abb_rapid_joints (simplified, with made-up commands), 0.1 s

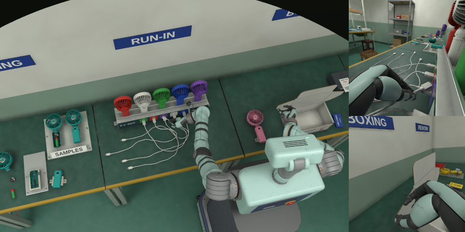R joints 8 40 -31 144 117 126 -96, 392 -248 255, 75 25 -62, 31 -95 -1, 14, tips 13 21 105, 13 58 105, 6 37 62. L joints 39 4 -16 43 100 119 -48, 531 322 58, 55 52 -65, 69 -72 0, 0, tips 12 -35 106, 14 -45 106, 5 -37 58. Torso joints 373. Base. Camera -229 516 1894, 39 -11 -91, -23 -97 2
T_ROB_R: MoveAbsJ [7.9,40.2,-31.0,143.9,117.3,125.8,-95.7], v10, fine, tool0;
T_ROB_R: g_MoveTo 13.9;
T_ROB_R: Set_thumb [12.9,21.1,104.8];
T_ROB_R: Set_index [13.1,58.2,104.9];
T_ROB_R: Set_middle [5.6,36.9,61.9];
T_ROB_L: MoveAbsJ [39.2,4.4,-15.6,43.4,99.9,119.3,-48.4], v10, fine, tool0;
T_ROB_L: g_MoveTo 0.0;
T_ROB_L: Set_thumb [12.3,-35.5,105.6];
T_ROB_L: Set_index [13.7,-44.6,105.9];
T_ROB_L: Set_middle [5.0,-36.9,57.9];
Set_torso [373.2];
Set_base [0.0,0.0,0.0];

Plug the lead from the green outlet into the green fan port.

T_ROB_R: g_MoveTo 14.1;
T_ROB_R: Set_thumb [13.0,21.1,104.9];
T_ROB_R: Set_index [13.0,58.1,104.9];
T_ROB_R: Set_middle [5.5,37.2,61.1];
T_ROB_L: MoveAbsJ [38.9,4.4,-15.7,44.1,99.6,119.7,-48.8], v30, fine, tool0;
T_ROB_L: Set_thumb [14.5,-53.0,99.4];
T_ROB_L: Set_index [16.9,-27.8,98.9];
T_ROB_L: Set_middle [5.0,-36.9,54.9];
Set_base [0.0,0.1,0.0];
